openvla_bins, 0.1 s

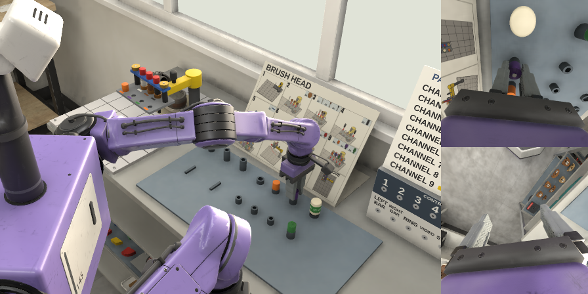R -6 283 726, 0 79 61, 3 -61 79, 94. L 213 129 1392, 0 79 61, -73 41 -54, 23. Base. Camera 1001, 0 -79 -61

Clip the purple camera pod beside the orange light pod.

128 128 128 128 128 128 255 128 124 125 128 128 128 36 128 128 128
